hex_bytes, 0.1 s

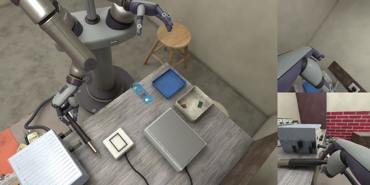R -234 754 269, 19 78 -59, -85 -17 -50, 0, tips 14 35 136, 24 65 137, 5 32 84, -11 27 71. L 95 537 579, 26 23 -94, -96 12 -24, 106, tips 17 12 136, 28 -115 137, 5 -116 138, -18 -116 134. Camera 781, 5 88 47, 100 -6 0

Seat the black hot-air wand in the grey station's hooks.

8938117767E47F8823FFF7FE8267F37F37D87F38007FD7EF800800800800800800800800800000800800800800800800800800800800800800
